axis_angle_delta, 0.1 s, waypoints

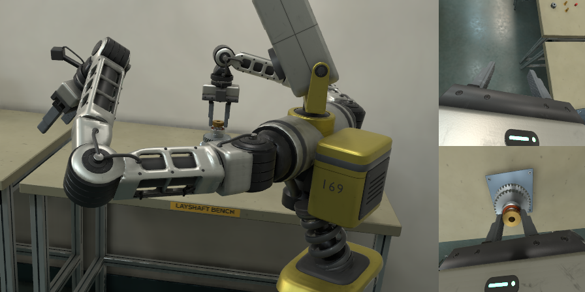R 470 -268 179, 0 0 -100, -82 -58 0, 36. L 476 336 295, 63 17 -76, 26 -97 0, 70. Base. Camera -421 1019 635, 53 -78 -32, -81 -58 8

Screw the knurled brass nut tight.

right position: 0.1 0.0 0.1; rotation: 0.00 0.00 -1.00 27.3; gripper: 0.0
left position: 0.0 0.0 0.0; rotation: 0.53 0.11 -0.84 0.2
base: 0.0 0.0 0.0
